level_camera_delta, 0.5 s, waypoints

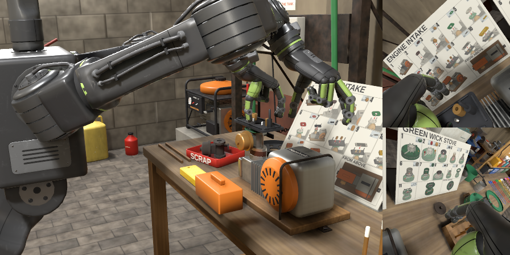R 256 211 864, 0 100 0, 85 0 -53, 96, tips 15 -9 124, 23 102 125, 6 103 125, -10 41 66, -21 39 60. L 182 262 1096, 1 100 1, -92 2 -40, 74, tips 15 -2 124, 24 -91 125, 7 -91 125, -10 -41 63, -22 -40 56. Base. Camera 474, -1 26 97, 100 4 0

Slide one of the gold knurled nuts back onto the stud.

R500500500t500500500i500501500m500500500r500500499l501500499 L510500486500500501501i500499500m500500500r500500504l500500504 B500500500
